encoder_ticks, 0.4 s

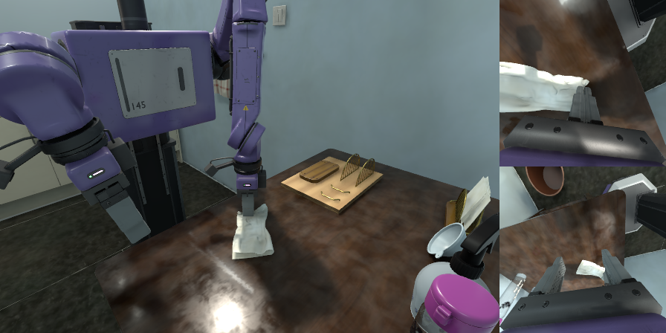R joints 140 63 39 128 -47 -74 -13, 405 -203 179, 3 24 -97, -99 10 0, 69. L joints 136 -15 23 123 -23 -15 104, 352 87 13, 0 0 -100, -72 69 0, 2. Torso joints 689. Base. Camera 757 -278 419, -66 60 -45, 68 73 -1
3646,2768,2497,3502,1516,1201,1898,69,3597,1876,2314,3444,1785,1872,3227,2,689,0,0,2048

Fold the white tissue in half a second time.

3646,2768,2497,3502,1516,1200,1898,69,3617,1896,2328,3442,1797,1840,3226,1,689,0,0,2048
